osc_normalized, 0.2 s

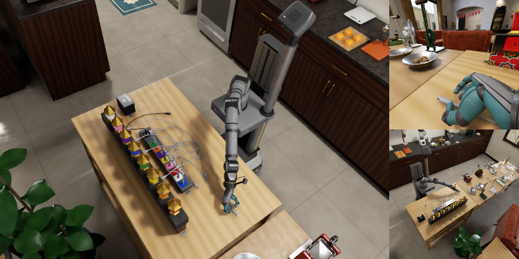R 514 532 19, -13 67 -73, 99 12 -7, 13, tips 14 21 90, 14 57 91, 5 37 62. Base. Camera 1072 848 1444, -38 -46 -80, -81 58 5

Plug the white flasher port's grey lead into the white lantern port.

[-0.005, 0.027, -0.067, 0.000, 0.000, 0.000, 0.74, 0.000, 0.006, 0.001, 0.001, -0.006, 0.002, 0.000, 0.000, 0.000, 0.000, 0.000, 0.000]
